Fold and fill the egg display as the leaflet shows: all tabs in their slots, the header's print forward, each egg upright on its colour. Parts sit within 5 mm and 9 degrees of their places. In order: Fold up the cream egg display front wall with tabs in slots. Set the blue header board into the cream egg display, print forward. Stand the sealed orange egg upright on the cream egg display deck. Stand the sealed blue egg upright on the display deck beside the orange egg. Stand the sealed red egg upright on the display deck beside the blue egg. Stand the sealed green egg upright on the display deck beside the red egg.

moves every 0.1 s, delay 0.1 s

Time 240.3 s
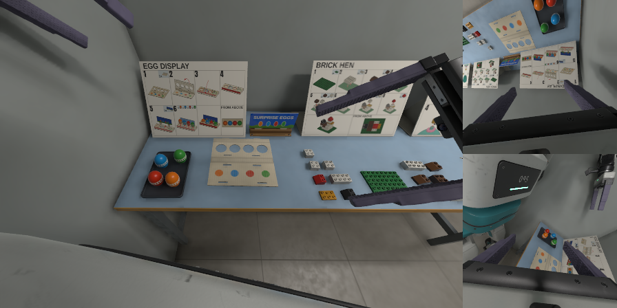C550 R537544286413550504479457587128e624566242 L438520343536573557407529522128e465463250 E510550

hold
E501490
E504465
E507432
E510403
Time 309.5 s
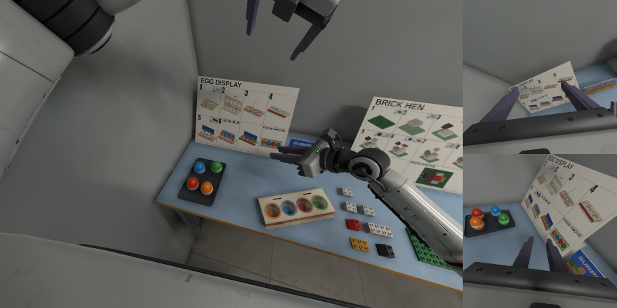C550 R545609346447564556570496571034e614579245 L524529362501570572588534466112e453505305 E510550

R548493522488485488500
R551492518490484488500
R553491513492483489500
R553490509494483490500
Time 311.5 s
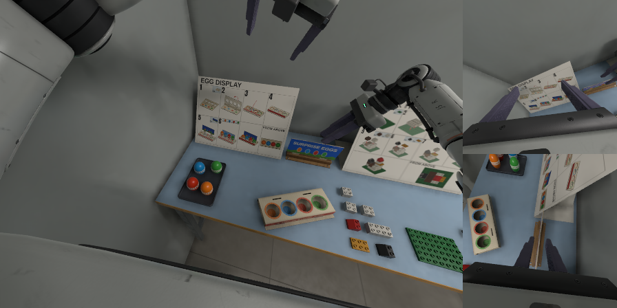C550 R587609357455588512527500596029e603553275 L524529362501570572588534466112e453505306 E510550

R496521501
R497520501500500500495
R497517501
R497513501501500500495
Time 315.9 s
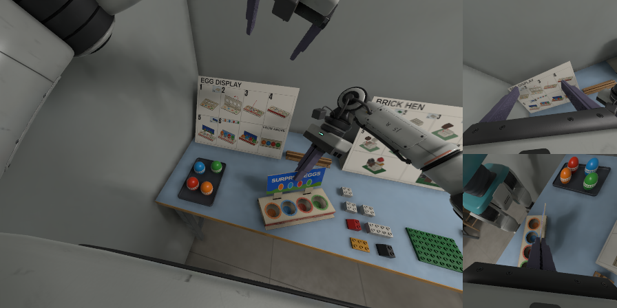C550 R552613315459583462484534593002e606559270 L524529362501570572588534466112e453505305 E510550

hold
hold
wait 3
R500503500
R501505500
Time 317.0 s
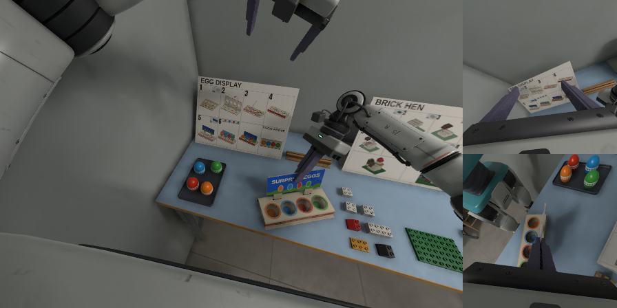C550 R553615315459583463485534593002e606560270 L524529362501570572588534466112e453505306 E510550

R500504502
R499502504500499500500
R499502505
R499501505501500500500
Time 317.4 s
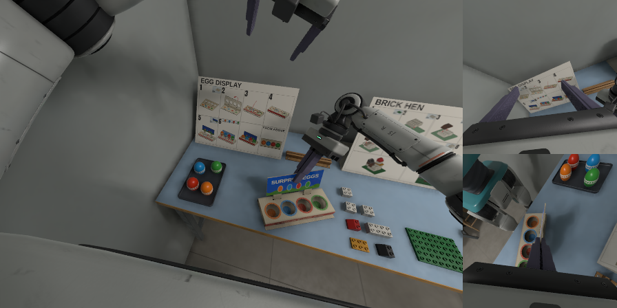C550 R552617317459583462483534593002e604560271 L524529362501570572588534466112e453505306 E510550

R499500503503501501500
R500500501505500501500
R501501498506500501500
R501501496506500501500
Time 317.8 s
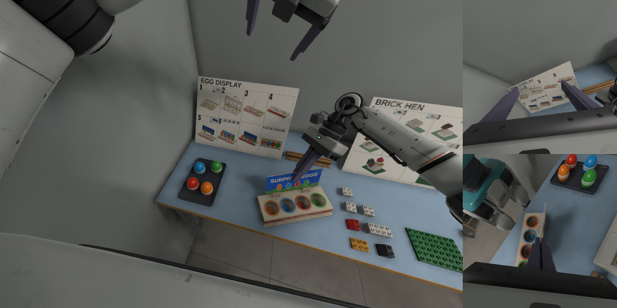C550 R552617317458585467483529594002e607561268 L524529362501570572588534466112e453505306 E510550

R501501496506500502500
R500501496506500502500
R500501496506500501500
R501501497506500501500
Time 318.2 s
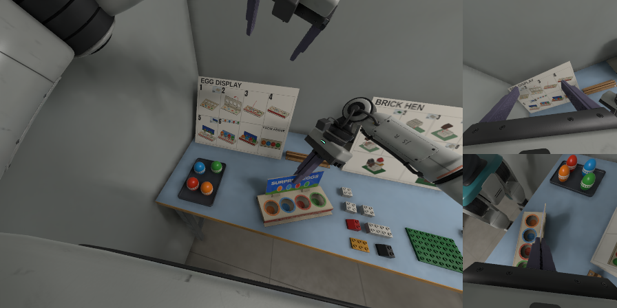C550 R553618316457587475483519597002e612562263 L524529362501570572588534466112e453505306 E510550

R501502496506500501500
R501503496506500501500
R500503497506500502500
R500503497506500502500
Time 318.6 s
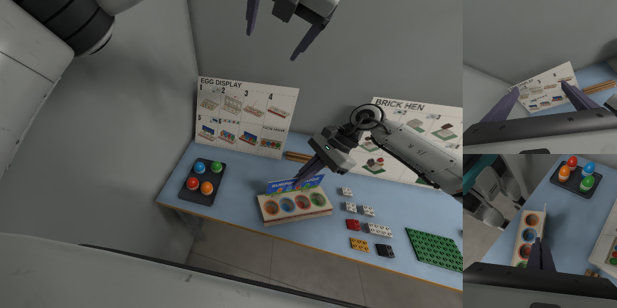C550 R553618314455588484483509598002e617563257 L524529362501570572588534466112e453505306 E510550

R500504498
R500506499501500500500
R500506501
R500505501
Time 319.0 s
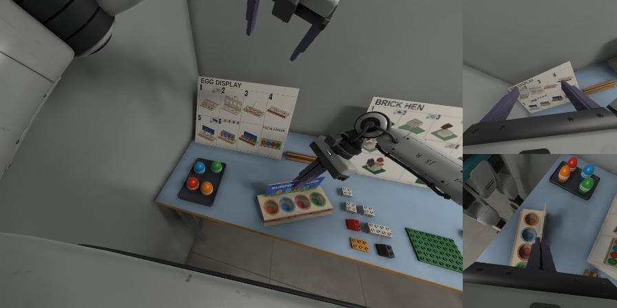C550 R553621313454588488483505598002e618564255 L524529362501570572588534466112e453505306 E510550

R500504500
R500503500
hold
hold
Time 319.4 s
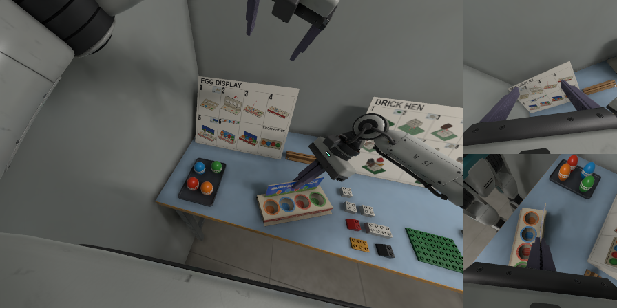C550 R553621314454588488483505598002e618564255 L524529362501570572588534466112e453505306 E510550

R500500500
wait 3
R500500500500500500528
hold
hold
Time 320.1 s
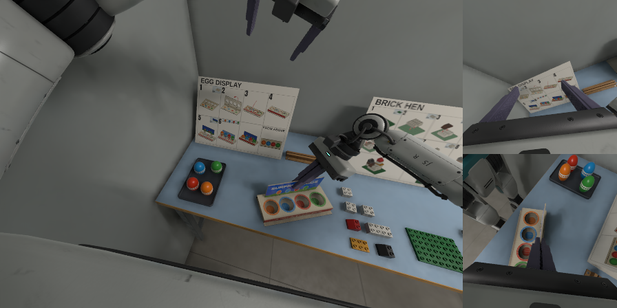C550 R553621314454588488483505598004e618564255 L524529362501570572588534466112e453505306 E510550

hold
hold
R501496500
R502491501
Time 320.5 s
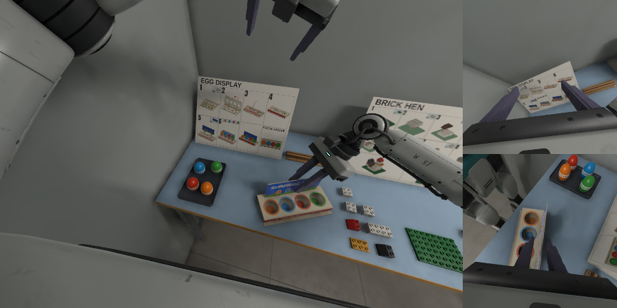C550 R553621314454588488483505598030e618563255 L524529362501570572588534466112e453505306 E510550

R504480501
R505470502500500500534
R495470502501503502500
R480476502502506505500
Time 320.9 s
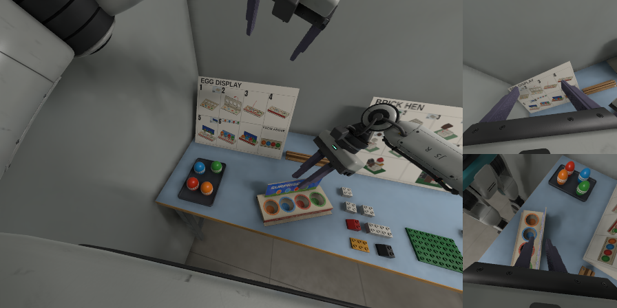C550 R554611315454588489484504599030e619560255 L524529362501570572588534466112e453505306 E510550

R463486502502508507500
R448494501502510509500
R441499499501511510500
R440501499501510510500
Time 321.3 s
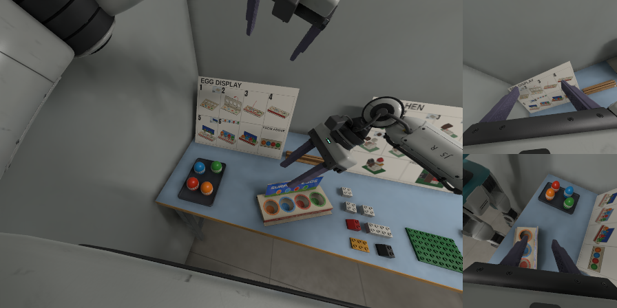C550 R536606315443582498497500600064e617564256 L524529362501570572588534466112e453505306 E510550

R440502499501509510500
R440502500501507510500
R440504501501506510500
R441506502501506511500
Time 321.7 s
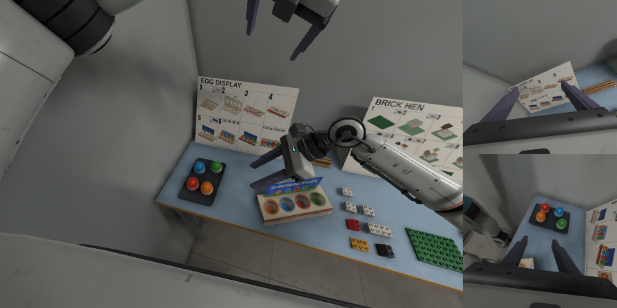C550 R509606315432573507509500600064e608572261 L524529362501570572588534466112e453505306 E510550

R445509504502505510500
R451515505502504508500
R463520504501503505500
R476524503501501503500
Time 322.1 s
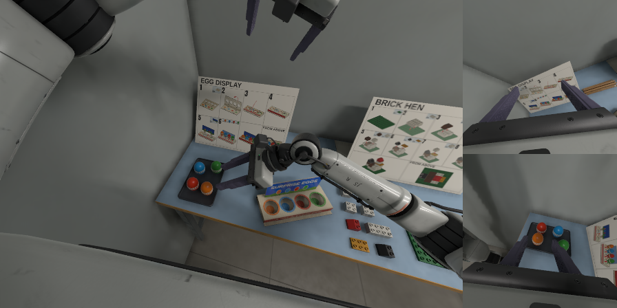C550 R485611316423563512516500599064e596581263 L524529362501570572588534466112e453505306 E510550

R487520503
R494514502
R497507500
R499503500
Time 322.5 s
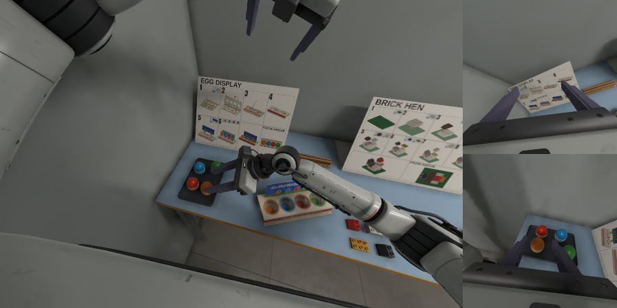C550 R480619317422561513517500599064e593585263 L524529362501570572588534466112e453505306 E510550

hold
hold
hold
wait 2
R497504500
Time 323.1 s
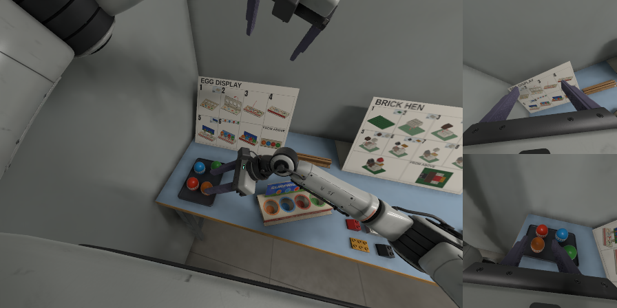C550 R480619317422561513517500599064e592585263 L524529362501570572588534466112e453505306 E510550

R493510499
R490516499
R489520500
R490518501
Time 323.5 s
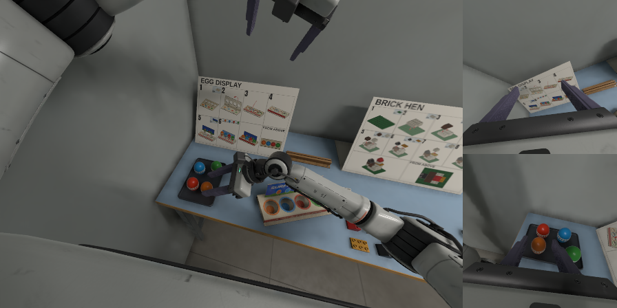C550 R476626317422561513517500599064e589587263 L524529362501570572588534466112e453505306 E510550

R493513501
R497507500
R499502500
hold
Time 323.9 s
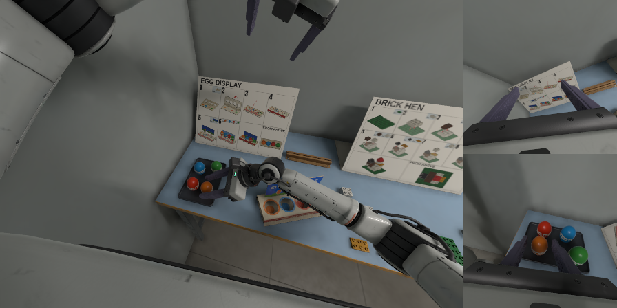C550 R474629317422561513517500599064e587589263 L524529362501570572588534466112e453505306 E510550

R500500500500500500495
hold
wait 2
R500500500500500500495
hold
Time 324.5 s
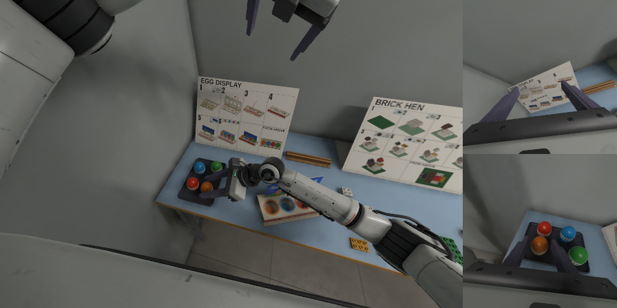C550 R474629317422561513517500599055e587589263 L524529362501570572588534466112e453505306 E510550

R500500500500500500495
hold
R500500500500500500495
hold
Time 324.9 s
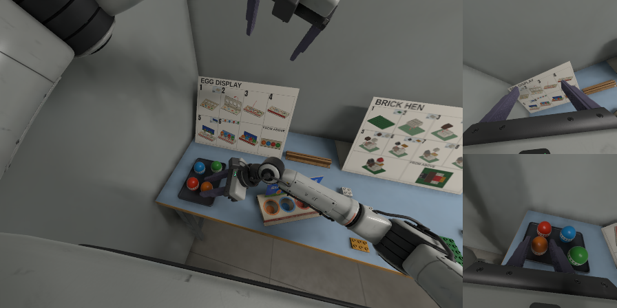C550 R474629317422561513517500599045e587589263 L524529362501570572588534466112e453505306 E510550

R500500500500500500496
hold
hold
hold
R502492500500501500497
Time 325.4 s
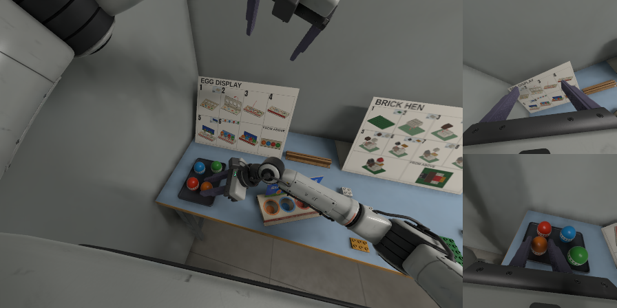C550 R474629317422561513517500599043e587589263 L524529362501570572588534466112e453505306 E510550

R504484499
R509475497500499500500
R516470493500498500500
R526478483500496500500
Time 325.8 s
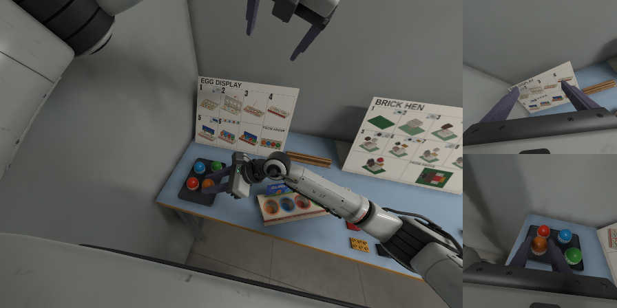C550 R478619315422561513516499599043e592585263 L524529362501570572588534466112e453505306 E510550

R536491474499495500500
R543500470499499501500
R547505470500504501500
R550505474500512500500
